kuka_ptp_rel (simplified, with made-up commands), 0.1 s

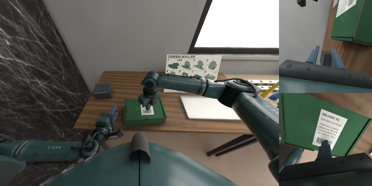R joints 75 23 -89 96 76 -87 37, 440 -51 105, 0 0 -100, 58 -82 -1, 0. L joints 39 53 -96 133 -46 -74 8, 399 133 138, 96 -19 -21, -20 3 -98, 40. Torso joints 413. Base. Head 0 45. Camera 110 0 564, 71 0 -71, 0 -100 0

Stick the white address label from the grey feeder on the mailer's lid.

R: PTP_REL {A1 -0.52, A2 0.14, A3 -0.34, A4 0.32, A5 -0.57, A6 0.45, A7 0.29}
R: GRIP(3.5)
L: PTP_REL {A1 -0.06, A2 -0.04, A3 -0.03, A4 -0.01, A5 -0.09, A6 -0.06, A7 -0.02}
